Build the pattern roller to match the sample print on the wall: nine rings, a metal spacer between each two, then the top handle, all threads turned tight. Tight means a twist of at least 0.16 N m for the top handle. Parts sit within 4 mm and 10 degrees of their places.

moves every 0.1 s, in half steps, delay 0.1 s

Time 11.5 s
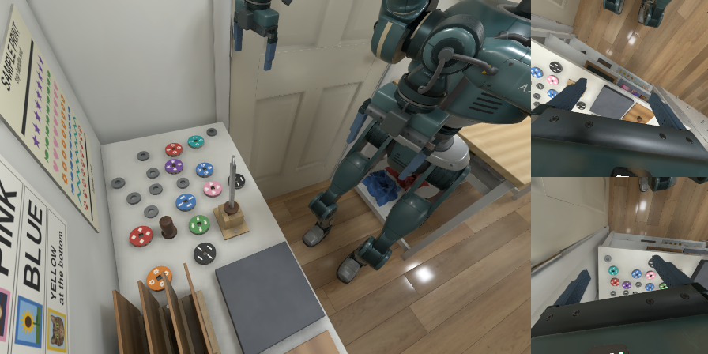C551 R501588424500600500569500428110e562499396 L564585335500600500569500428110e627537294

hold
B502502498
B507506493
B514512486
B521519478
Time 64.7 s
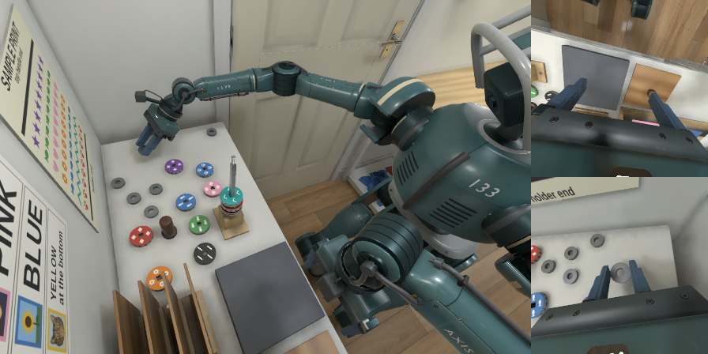C551 R427642383443570458440500580034e529599431 L541619279500600500543500410110e597575229

R587416450501490499500
R591418449501490499500
R594422449499490499500e530470537 Le500502500
R597424449499488499500
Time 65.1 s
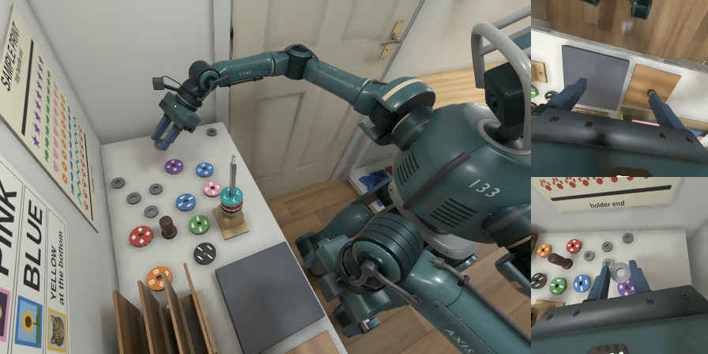C551 R449623371446570453434500575034e536592441 L542619279500600500543500410110e597575229

R598426451501488499500
R602426453501488499500
R605428456500486500500
R608430456499484499500
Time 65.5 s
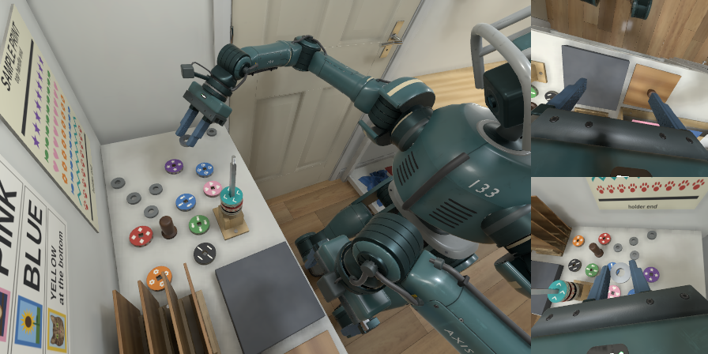C551 R468609363450571450429499570034e541589446 L541619279500600500543500410110e597575229

R608432456499482499500
R608432456500480500500
R601434454501478499500
R588438449501476499500
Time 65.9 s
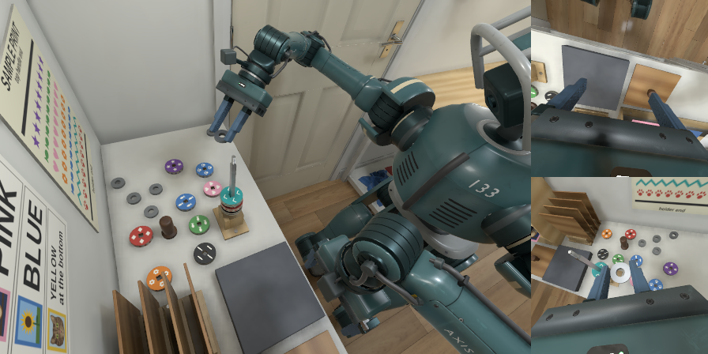C551 R493593352458571443419499558034e542586447 L542619280500600500543500410110e597575229

R563448450499478499500e482472476
R528468456499484499500
R502486466499490499500
hold
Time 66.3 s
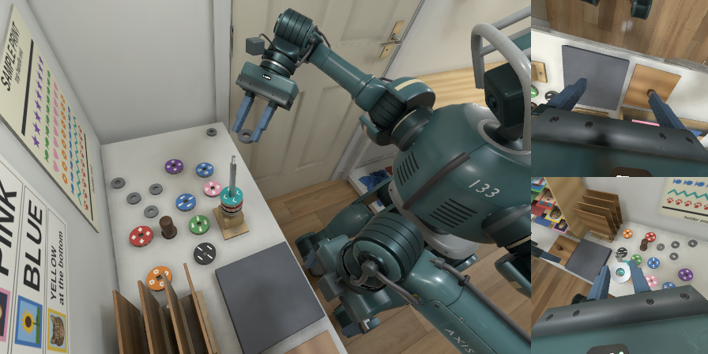C551 R498588344465571439413500550034e538581442 L542619279500600500543500410110e597575229

R499498496
hold
hold
R491502484
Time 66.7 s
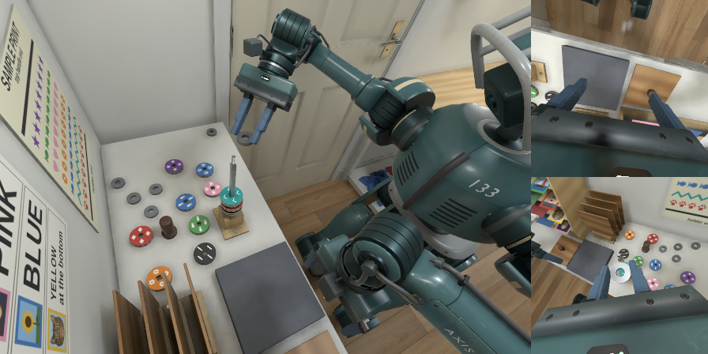C551 R498587344465571438413500549034e537581442 L541619279500600500543500410110e597575229

R482502468
R478504460
R478506463
R485508474
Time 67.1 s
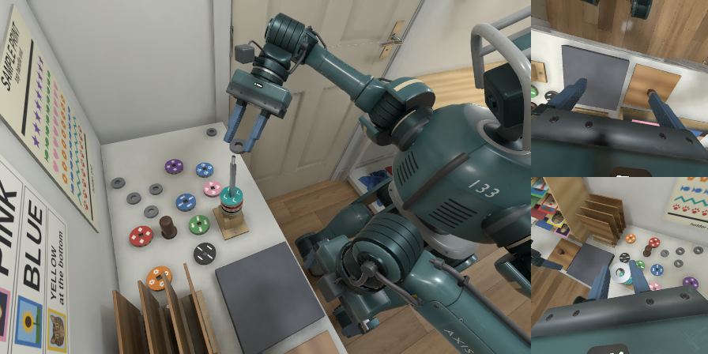C551 R494588336465571438413500549034e533580435 L541619279500600500543500410110e597575229

R491512484
R496520496
R500532500
R500552500
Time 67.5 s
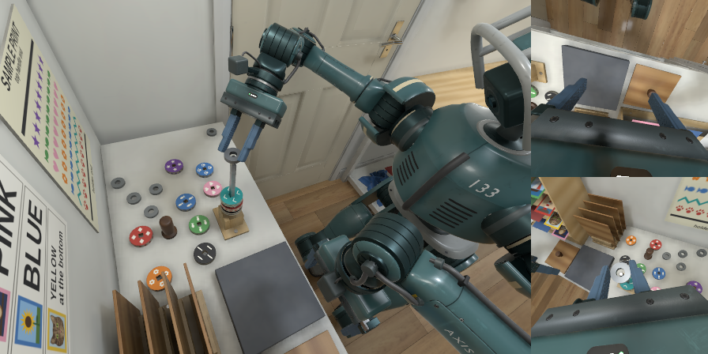C551 R493594334465571438413500549034e532581435 L541619279500600500543500410110e597575229

R500574500
R499594501
R500602503e510528518
R500596500
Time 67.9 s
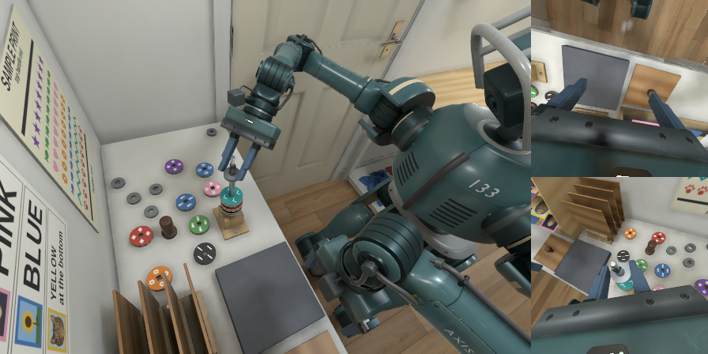C551 R493611334465571438413500549034e534587438 L541619280500600500543500410110e597575229

R500584500
R500560500
R501534501
R501516501
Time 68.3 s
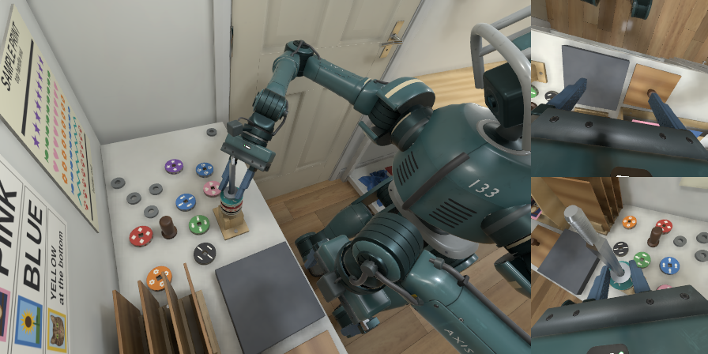C551 R493624334465571438413500549034e534591439 L541619279500600500543500410110e597575229

hold
hold
R500500500500500500500
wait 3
R500500500500500500510
R500500500500500500507
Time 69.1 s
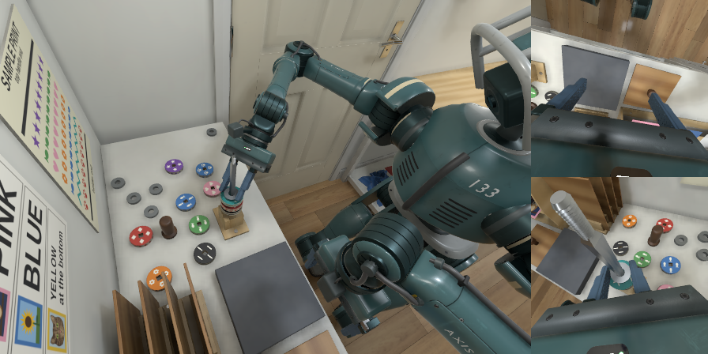C551 R493624334465570438413500549038e535591439 L541619279500600500543500410110e597575229

hold
hold
R499500501500500500507
R505500512
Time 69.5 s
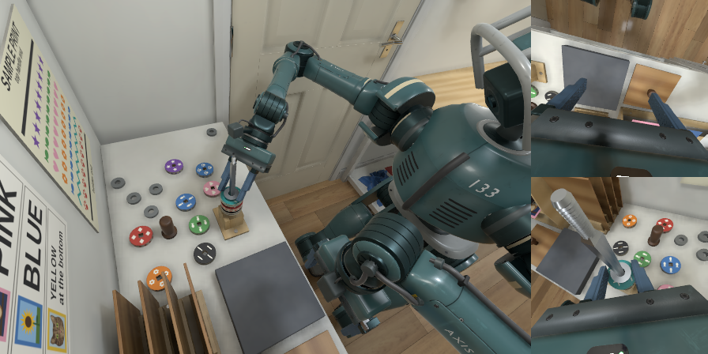C551 R493624334465570438413500549046e535591439 L541619279500600500543500410110e597575229

R513500526501502499500
R517498546503500500500
R513496566500496500522
R490504576500494500500
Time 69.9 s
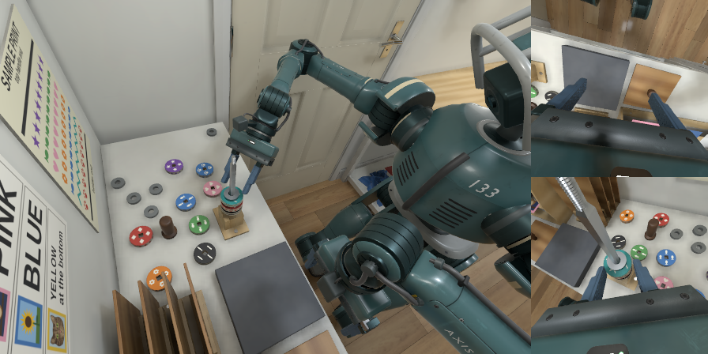C551 R496624344465571438413500549056e541592447 L541619279500600500543500410110e597575229

R460516575500492500500
R432528562500490500500
R413536547499488499500
R405546525500486500500
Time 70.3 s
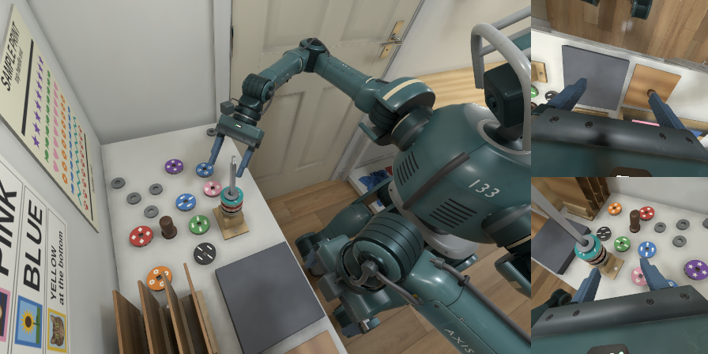C551 R480630358471571435409501542070e546594451 L542619279500600500543500410110e597575229

R405554504500484500500
R419562481500480500500e443516441
R433566466501476501500
R457556466500482503500
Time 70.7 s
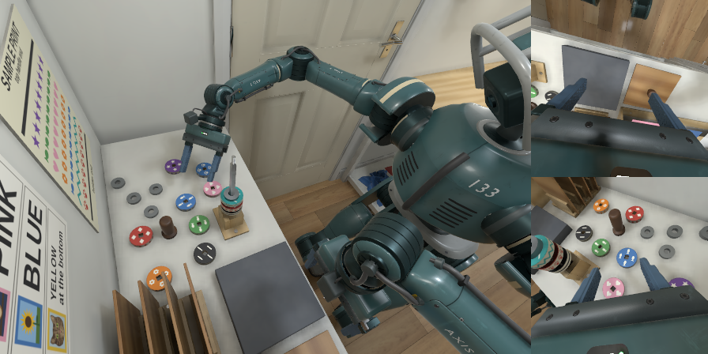C551 R465642355480571432404501529070e534597439 L541619279500600500543500410110e597575229

R479544473
R495522486501498501500
R499508493
hold
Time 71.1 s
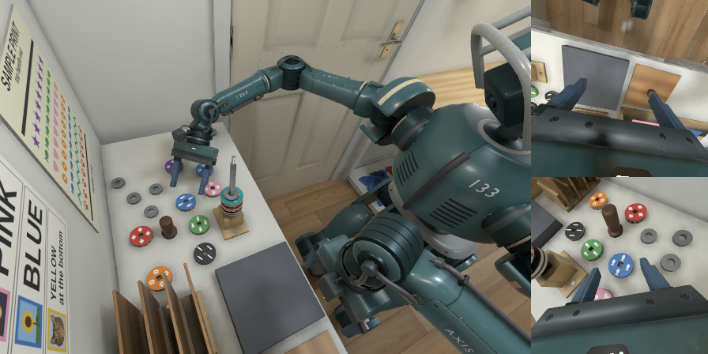C551 R462648352482571432403500526070e531600434 L541619279500600500543500410110e597575229

hold
R498512491
R495522483
R494532476
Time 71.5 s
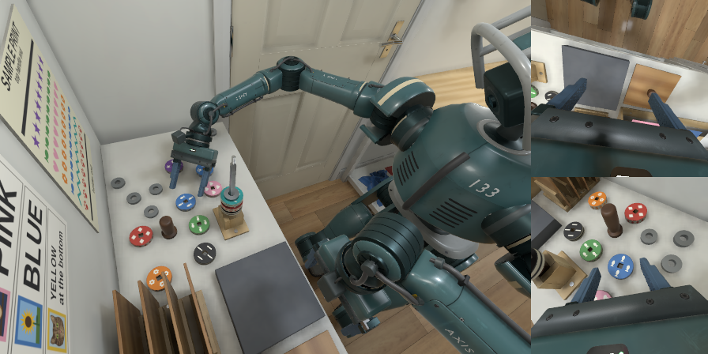C551 R462650350482571432403500526070e530601433 L542619279500600500543500410110e597575229

R496532477
R497526484
R499518493500500500474
R499508499
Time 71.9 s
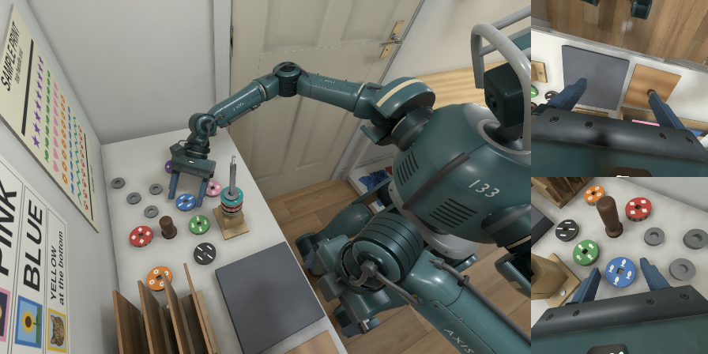C551 R461656347482571432403500526065e529603429 L541619279500600500543500410110e597575229

hold
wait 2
R500500500
R500498500
R500482500
